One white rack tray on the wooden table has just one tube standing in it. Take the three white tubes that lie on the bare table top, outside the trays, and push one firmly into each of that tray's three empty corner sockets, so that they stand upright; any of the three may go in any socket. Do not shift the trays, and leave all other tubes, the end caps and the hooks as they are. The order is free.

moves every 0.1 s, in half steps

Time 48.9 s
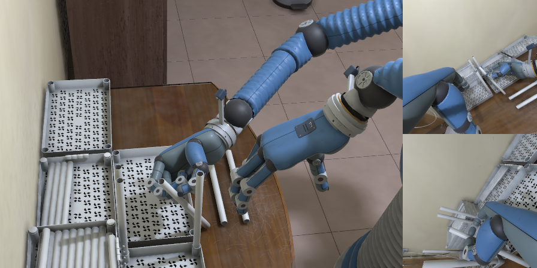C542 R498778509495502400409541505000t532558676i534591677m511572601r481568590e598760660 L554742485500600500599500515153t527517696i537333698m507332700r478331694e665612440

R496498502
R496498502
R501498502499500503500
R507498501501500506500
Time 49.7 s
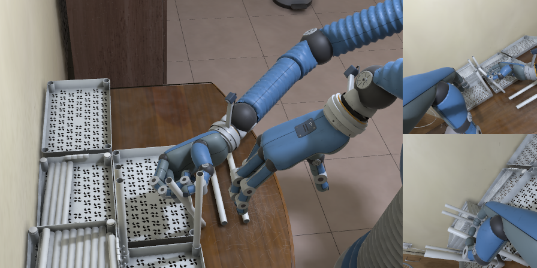C542 R501777508495503400404528505000t532558676i534591677m511572601r481568590e603767659 L554742485500600500599500515153t527517696i537333698m507332700r478331694e665612440

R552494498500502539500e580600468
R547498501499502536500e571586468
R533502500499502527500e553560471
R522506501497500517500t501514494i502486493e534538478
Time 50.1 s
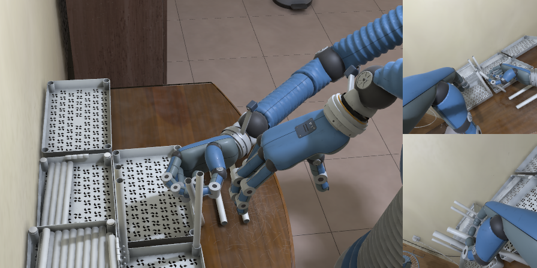C542 R508777508494503400401510506000t533558676i534591677m511572601r481568590e614781656 L554742485500600500599500515153t527517696i537333698m507332700r478331694e665612440

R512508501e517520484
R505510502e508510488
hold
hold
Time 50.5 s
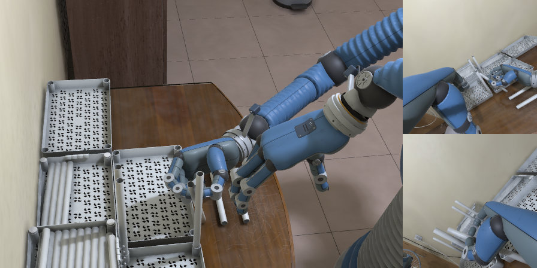C542 R509778508495502400400507506000t533558676i533591678m511572601r481568590e617784654 L554742485500600500599500515153t527517696i537333698m507332700r478331694e665612440

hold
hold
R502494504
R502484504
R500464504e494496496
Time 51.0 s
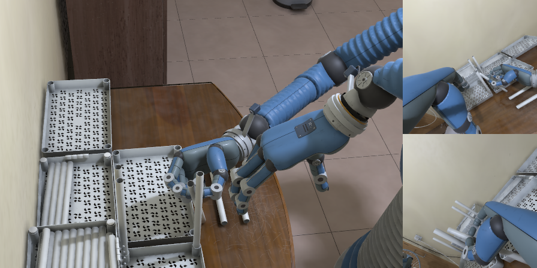C542 R509778508494502400400508506000t533558676i533591678m511572601r481568590e617784654 L554742485500600500599500515153t527517696i537333698m507332700r478331694e665612440

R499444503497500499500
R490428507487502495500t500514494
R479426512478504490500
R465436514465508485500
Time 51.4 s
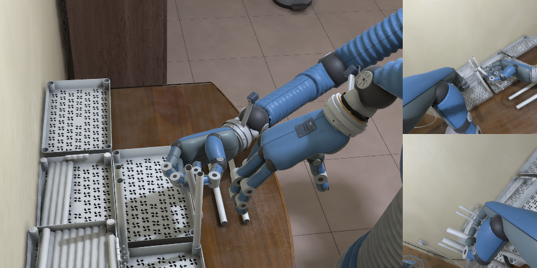C542 R506767509493496400401511506000t532558676i533591678m511572601r481568590e617784653 L554742485500600500599500515153t527517696i537333698m507332700r478331694e665612440

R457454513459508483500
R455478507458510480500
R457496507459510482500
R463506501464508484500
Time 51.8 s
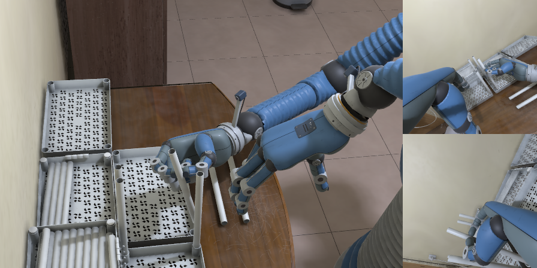C542 R499762510488475404403523506000t532558676i533591678m511572601r481568590e618786646 L554742485500600500599500515153t527517696i537333698m507332700r478331694e665612440

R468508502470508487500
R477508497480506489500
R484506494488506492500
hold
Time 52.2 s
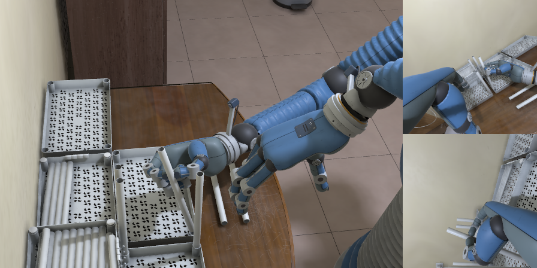C542 R494763510484465408404529506000t532558676i533591678m511572601r481568590e619787640 L554742485500600500599500515153t527517696i537333698m507332700r478331694e665612440

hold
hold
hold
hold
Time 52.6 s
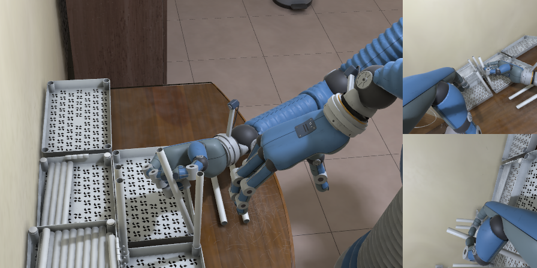C542 R494763510483464408405529507000t532558676i533591678m511572601r481568590e620789638 L554742485500600500599500515153t527517696i537333698m507332700r478331694e665612440

hold
R503500501506496493500
R503502503510494489500
R502502504
R502504504506496495500t499514493
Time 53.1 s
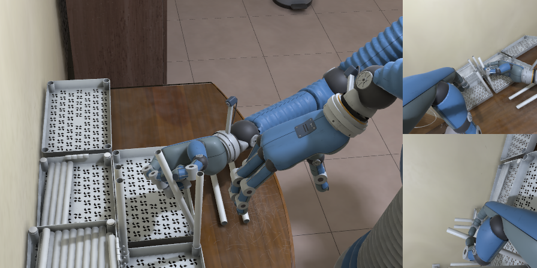C542 R494764510483469407406534506000t532558676i533591678m511572601r481568590e620788640 L554742485500600500599500515153t527517696i537333698m507332700r478331694e665612440

R503502501
R503504501
R501506502
R503508501
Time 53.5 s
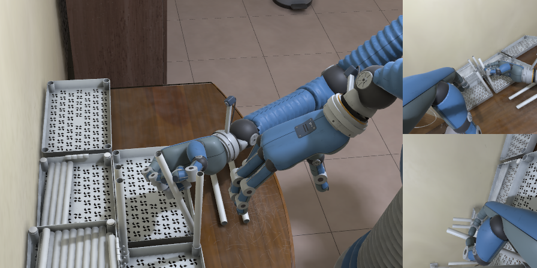C542 R494766510483470406406534506000t531558676i533591678m511572601r481568590e619787641 L554742485500600500599500515153t527517696i537333698m507332700r478331694e665612440

R501508502
R501508502
hold
R499502503
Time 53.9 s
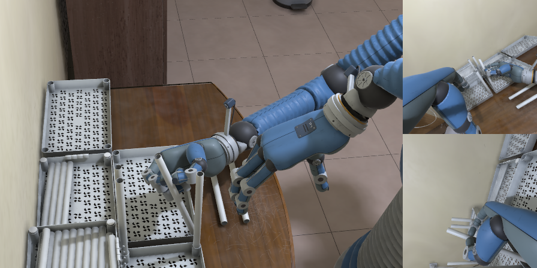C542 R494767510484470406406534506000t531558676i533591678m511572601r481568590e618786641 L554742485500600500599500515153t527517696i537333698m507332700r478331694e665612440

R497498503
R496498502
R499496503501500502500
R507496501502500505500
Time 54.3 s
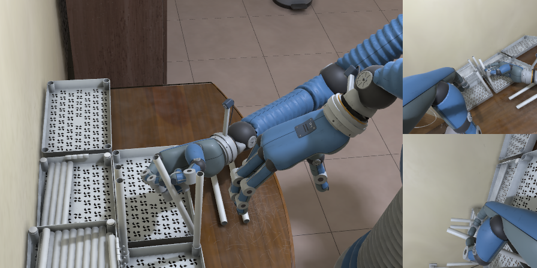C542 R493768510484470406406534505000t531558676i533591678m511572601r481568590e617786641 L554742485500600500599500515153t527517696i537333698m507332700r478331694e665612440

R520494500501500513500
R535490499501500522500
R551490496502500532500e501500513
R560488497500500539500
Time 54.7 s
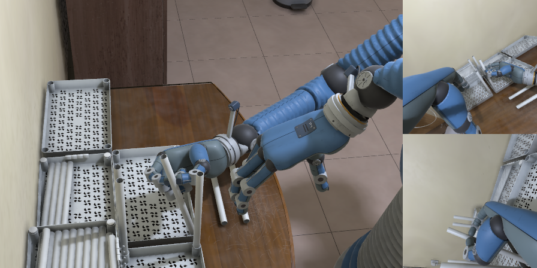C542 R497767510486470406403525506000t531558676i533591678m511572601r481568590e619787642 L554742485500600500599500515153t527517696i537333698m507332700r478331694e665612440

R565490497501500541500
R561494499500500539500e486484526
R548500500500498529500
R533504500500498520500
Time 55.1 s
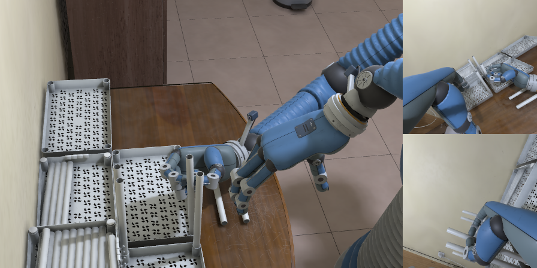C542 R507767509492469405400503507000t531558676i533591678m511572601r481568590e620787646 L554742485500600500599500515153t527517696i537333698m507332700r478331694e665612440

R516504501
R507504501
hold
Rt499513494i503485492
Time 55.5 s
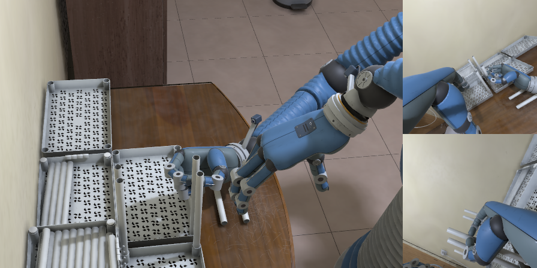C542 R509767509494468405400499506000t531558676i533591678m511572601r481568590e618786647 L554742485500600500599500515153t527517696i537333698m507332700r478331694e665612440

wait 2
Rt499507497i501492496
R501500502t499500500i499500500
R501498502t500498500i500502500
Rt500497500i500503500
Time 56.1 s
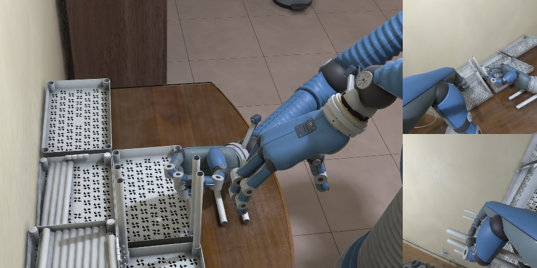C542 R509767509495468405400499506000t531556676i533592678m511572601r481568590e618786647 L554742485500600500599500515153t527517696i537333698m507332700r478331694e665612440

R503494501t500496500i500504500
R503490503t500493500i499508500m500499505r500499504
R504488509t499494500m500498511r500498508
R504488518i499505501m500497512r500498508
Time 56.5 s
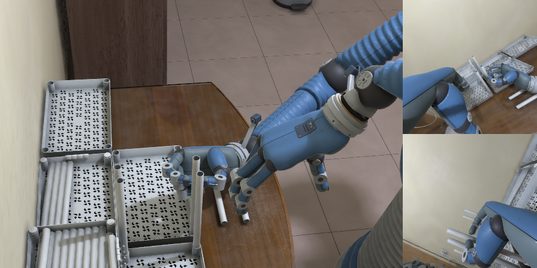C542 R509767509495468405400499506009t531550676i533599678m511570606r481567595e618786648 L554742485500600500599500515153t527517696i537333698m507332700r478331694e665612440

R508482532504500500500t499499500m500500510r500499509
R512470541509500500500t499500500m500501507r500498508
R523444540517500499500i499500500m500501505
R532420532522500499500r500499503
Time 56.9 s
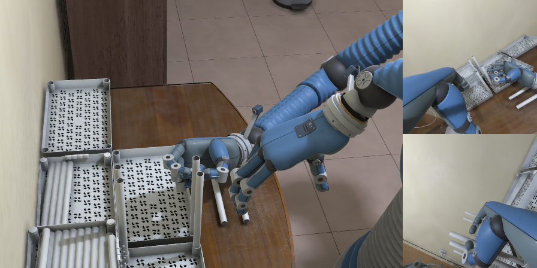C542 R510764514494472404400500506011t530549676i532601679m511570618r481565605e621787653 L554742485500600500599500515153t527517696i537333698m507332700r478331694e665612440

R543394513526498499500e544534491
R545382502529498500500m500500501e534532465
R537380490529498500500e500508462
R523392478526500499500e468482468
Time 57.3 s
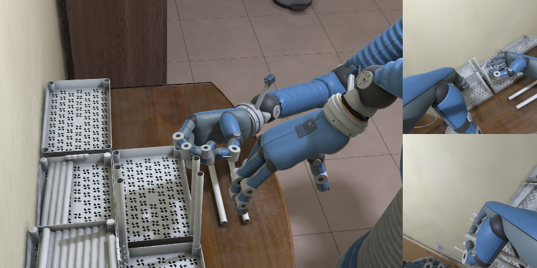C542 R516748515494488401400501506010t530549676i531601679m511570619r481564606e628793650 L554742485500600500599500515153t527517696i537333698m507332700r478331694e665613440

R510424465522500501500
R503456454516500501500
R501486458
R501500469
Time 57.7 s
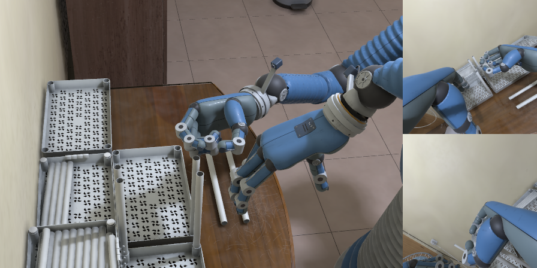C542 R517740510494500400400500506010t530549676i531601679m511570619r481564606e623790644 L554742485500600500599500515153t527517696i537333698m507332700r478331694e665612440

R501502484
R502500495500500500500
hold
L502496504
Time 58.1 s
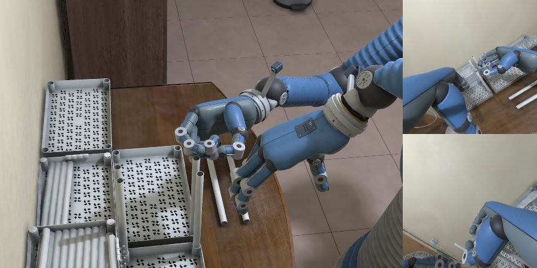C542 R517741507494500400400500506010t530549676i531601679m511570619r481564606e622790643 L554742485500600500599500515153t527517696i537333698m507332700r478331694e665612440

hold
hold
R502508499
R501518497
R501522497
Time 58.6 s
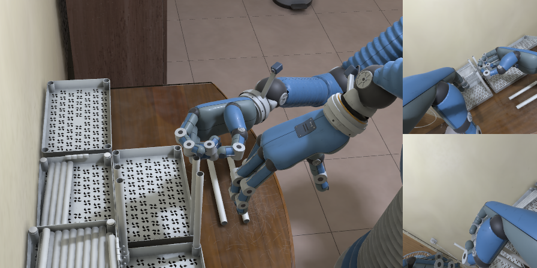C542 R517742506494501400400500506010t530549676i531601679m511570619r481564606e623790642 L554742485500600500599500515153t527517696i537333698m507332700r478331694e665612440

R502518499
R503512501 L503496501
R503510503
R502512504
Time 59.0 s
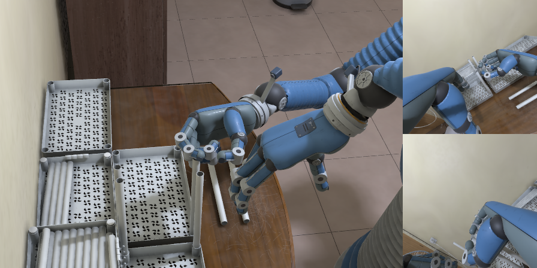C542 R517744506494500400400500506010t530549676i532601679m511570619r481564606e624791643 L554742485500600500599500515153t527517696i537333698m507332700r478331694e665612440

R502516504
R502518504
R502522504i500501500
R501522502i499501500
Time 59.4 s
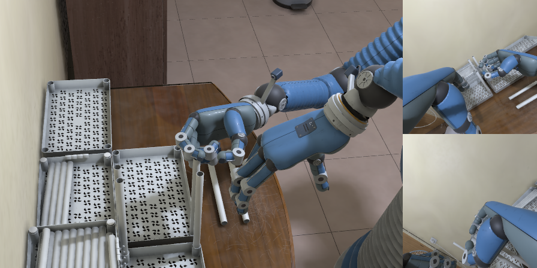C542 R517745506494500400400498506010t530549676i532601678m511570619r481564606e624791643 L554742485500600500599500515153t527517696i537333698m507332700r478331694e665612440

R501524502
hold
L501498502
Ri498502500
hold
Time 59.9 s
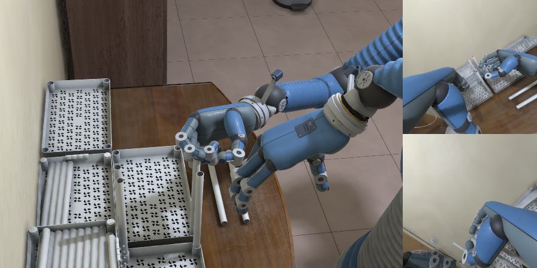C542 R517745506494500400400497506010t530549676i532601678m511570619r481564606e624791643 L554742485500600500599500515153t527517696i537333698m507332700r478331694e664612440

hold
R500526500i497502501
R500530500
R500534500
R500538500
R500542500
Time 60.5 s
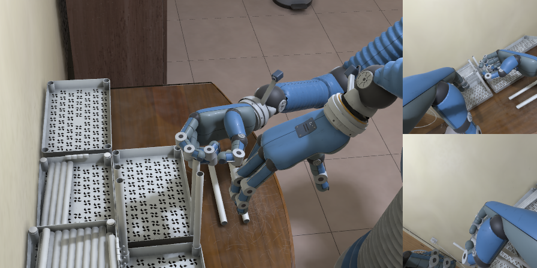C542 R517745506494500400400496506011t530549676i532601678m511570619r481564606e624790644 L554742485500600500599500515153t527517696i537333698m507332700r478331694e664613440

R500546500
R500550500
R498552501
R498552501i497502501
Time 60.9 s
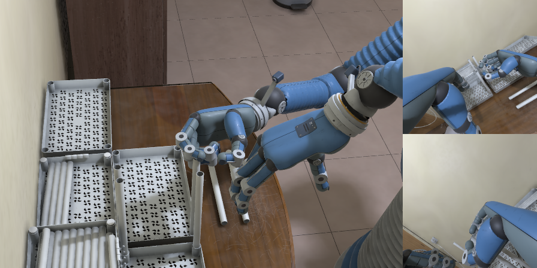C542 R517745506494500400400494506011t530549676i532601678m511570619r481564606e624790644 L554742485500600500599500515153t527517696i537333698m507332700r478331694e664613440

Ri496502501
hold
hold
Ri496502502
hold
hold
hold
Ri496502501
hold
Ri495502501
hold
hold
Ri496503500
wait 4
R500552500
hold
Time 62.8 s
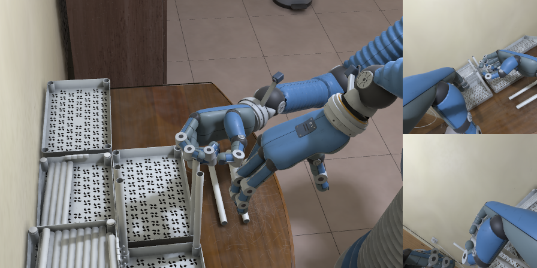C542 R517745506494500400400493506011t530549676i532601678m511570619r481564606e623790644 L554742485500600500599500515153t527517696i537333698m507332700r478331694e664613440

hold
L501498502
Ri495503501
hold
hold
Ri495503502
hold
hold
hold
hold
hold
hold
Ri496502500
hold
hold
hold
Ri496502501
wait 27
Ri496501502
hold
hold
hold
Ri496503500
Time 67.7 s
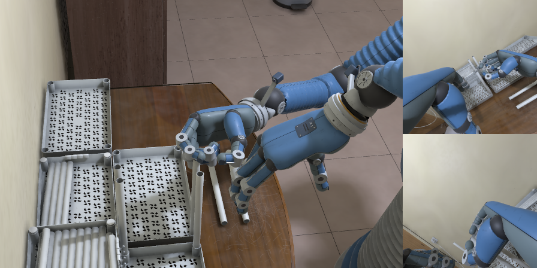C542 R517745506494500400400494506010t530549676i532601679m511570619r481564606e623790644 L554742485500600500599500515153t527517696i537333698m507332700r478331694e664613440

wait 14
Ri496503500
hold
hold
hold
hold
Ri496502501
hold
hold
hold
hold
Ri496502502
hold
hold
hold
hold
Ri496502501
hold
Ri496501500
hold
hold
hold
hold
hold
hold
hold
hold
hold
hold
hold
hold
Ri496502500
hold
hold
Ri496502501
hold
hold
hold
hold
hold
hold
hold
Ri496502501
hold
hold
hold
hold
hold
hold
hold
hold
hold
hold
Ri496501501
hold
hold
hold
hold
hold
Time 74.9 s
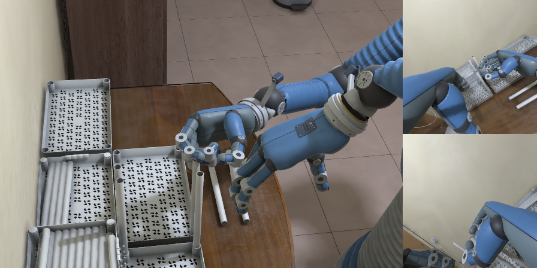C542 R517746506494500400400494506011t530549676i531601678m511570619r481564606e623790644 L554742485500600500599500515153t527517696i537333698m507332700r478331694e664613440

hold
hold
hold
hold
hold
Ri496502500
hold
hold
hold
Ri496502501
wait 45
R501548502
hold
hold
hold
hold
hold
hold
Ri496501500
R498548501
hold
Ri496501501
hold
R501548502
hold
hold
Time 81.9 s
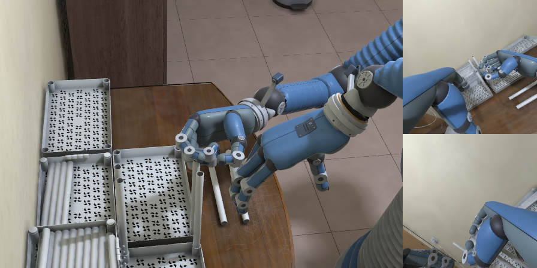C542 R517746506494500400400494506011t530549676i531601678m511570619r481564606e623790644 L554742485500600500599500515153t527517696i537333698m507332700r478331694e664613440

Ri496502500
hold
hold
hold
Ri496502501
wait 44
R500548500
hold
hold
hold
R499550503
hold
hold
hold
hold
hold
hold
hold
hold
hold
hold
hold
hold
hold
hold
hold
hold
hold
hold
hold
hold
hold
hold
hold
hold
hold
hold
hold
Ri496503500
hold
hold
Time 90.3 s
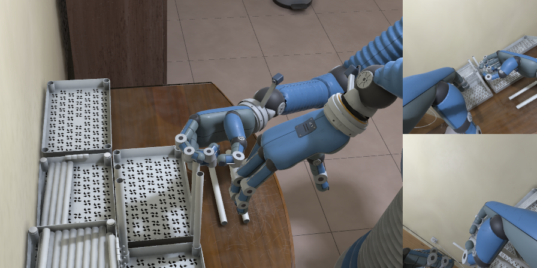C542 R517746506494500400400494506011t530549676i531601678m511570619r481564606e623790644 L554742485500600500599500515153t527517696i537333698m507332700r478331694e664613440

Ri496502501
hold
hold
hold
hold
Ri496502501
hold
hold
hold
hold
Ri496502501
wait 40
R500548500
hold
hold
hold
hold
hold
hold
hold
hold
hold
hold
hold
hold
hold
hold
hold
hold
hold
hold
hold
hold
hold
hold
hold
hold
hold
hold
hold
hold
hold
hold
hold
hold
hold
hold
hold
hold
R501548502
hold
hold
hold
R498550501
Ri497501501
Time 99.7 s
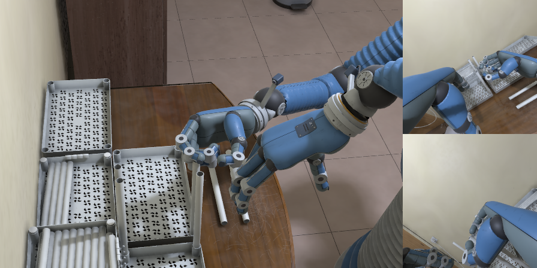C542 R517747506494500400400494506011t530549676i531601679m511570619r481564606e624790644 L554742485500600500599500515153t527517696i537333698m507332700r478331694e664613440

hold
hold
Ri496502501
hold
hold
hold
hold
Ri496503501
hold
hold
hold
hold
hold
hold
hold
hold
hold
hold
hold
Ri496503500
hold
hold
R501548502i496503501
hold
hold
Ri496503501
hold
hold
hold
hold
hold
hold
Ri496502502
hold
hold
hold
hold
Ri496502500
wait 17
R498550501
hold
hold
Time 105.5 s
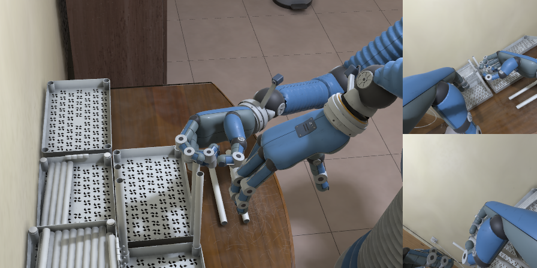C542 R517747506494500400400494506011t530549676i532601678m511570619r481564606e624790644 L554742485500600500599500515153t527517696i537333698m507332700r478331694e664613440

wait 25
Ri496502501
hold
hold
hold
hold
hold
hold
Ri496503501
hold
hold
hold
hold
hold
hold
hold
hold
hold
hold
hold
hold
hold
Ri496503502
hold
hold
hold
Ri496503501
hold
hold
hold
Ri496504500
hold
hold
Ri496503501
hold
hold
hold
hold
hold
hold
Ri496503502
hold
hold
hold
hold
hold
hold
hold
hold
Ri496503501
hold
hold
hold
hold
hold
hold
hold
hold
hold
hold
hold
hold
hold
Ri497502500
hold
hold
Ri496503501
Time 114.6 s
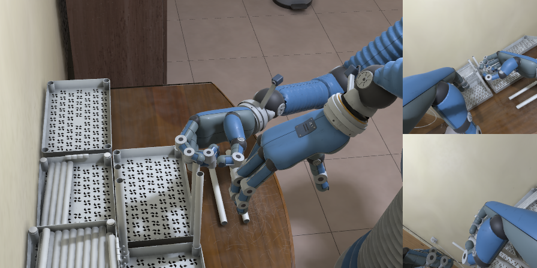C542 R517747506494500400400494506011t530549676i532601678m511570619r481564606e624790644 L554742485500600500599500515153t527517696i537333698m507332700r478331694e664613440

R501548502
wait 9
Ri496502502
hold
hold
hold
hold
hold
Ri496503500
hold
hold
hold
hold
hold
hold
hold
R501540502
R501530502
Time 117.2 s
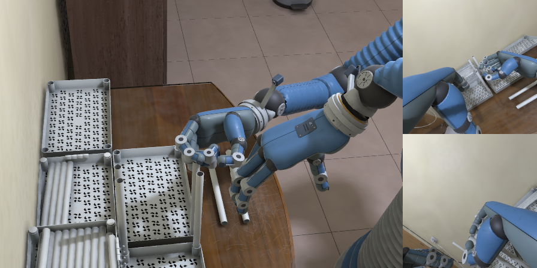C542 R517747506494500400400494506011t530549676i531602678m511570619r481564606e624791644 L554742485500600500599500515153t527517696i537333698m507332700r478331694e664613440

R501522502
R499512503
R501504502i497502501
R501494502
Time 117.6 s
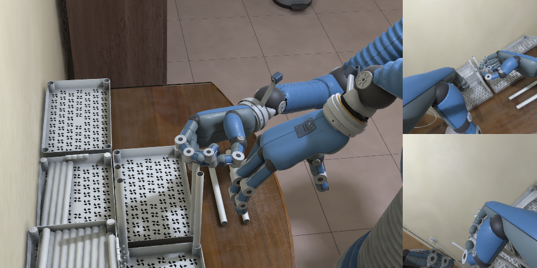C542 R517747506494501400400497506011t530549676i531602679m511570619r481564606e624791643 L554742485500600500599500515153t527517696i537333698m507332700r478331694e664613440

R501484502
R501474502
R503460503i497501500
R505446506i498499499e478484499
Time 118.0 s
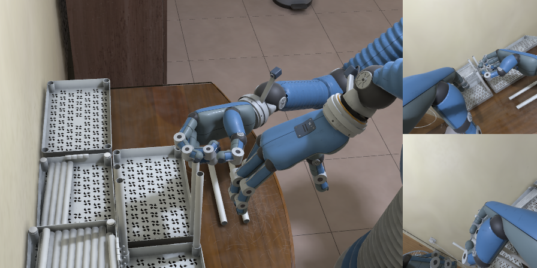C542 R517743506494501400400500506012t530549676i531604680m511570619r481564606e624791642 L554742485500600500599500515153t527517696i537333698m507332700r478331694e665612440

R506448523i500498499e473476528
R507458549e470468564
R512482580507498501500e478464605
R520498601516496501500e479454633
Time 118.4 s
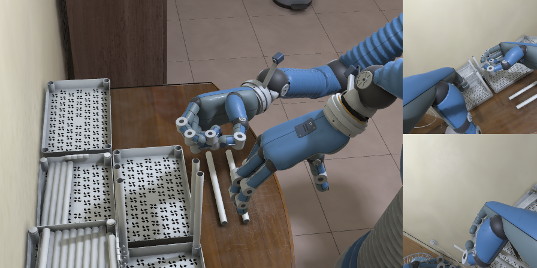C542 R518738514493502400400500507011t530549676i531602679m511570619r481564606e621788649 L554742485500600500599500515153t527517696i537333698m507332700r478331694e665612440

R526512600528494503500e467428654
R529520588538494502500e449394664
R529528573546492503500e437364661
R529536564549492502500e437348645
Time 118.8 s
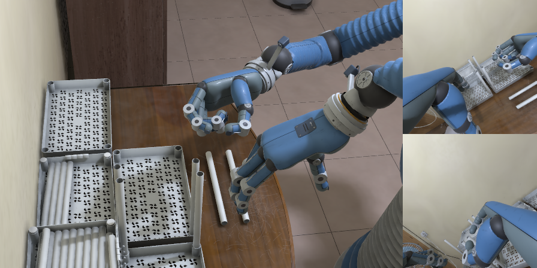C542 R522742527495521402400498505011t530549676i531602679m511570619r481564606e616776672 L554742485500600500599500515153t527517696i537333698m507332700r478331694e665612440

R527542560552492503500e447358619
R529546555552492503500
R530550550552492503500 L503498501
R530552546551492501500
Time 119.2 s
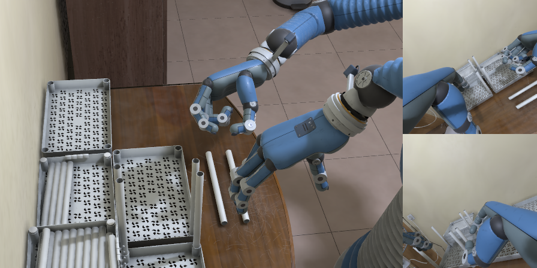C542 R526751536497546411400496501011t530549676i531602679m511570619r481564606e610758688 L554742485500600500599500515153t527517696i537333698m507332700r478331694e665612440

R530554541551492501500
R528556538553492500500
R527556536553492500500
R527558534553492500500
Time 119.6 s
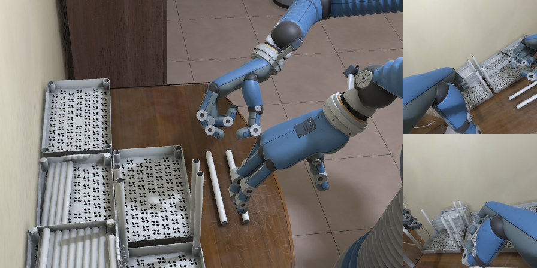C542 R530761543499568427400496497011t530549676i531602679m511570619r481564606e606748692 L554742485500600500599500515153t527517696i537333698m507332700r478331694e665612440

R526560532552492503500e469458485
R525562530552492503500e468464477
R525564526551492501500e468474468
R524564524551492501500e465474461
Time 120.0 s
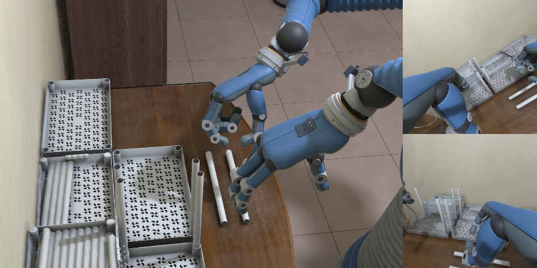C542 R534771549500584445400495493011t530549676i531602679m511570619r481564606e602742691 L554742485500600500599500515153t527517696i537333698m507332700r478331694e665612440

R523566520551492501500e463478453
R522568519551494501500e461480448
R521572517552494503500e461484439
R517572514551494501500e461488434
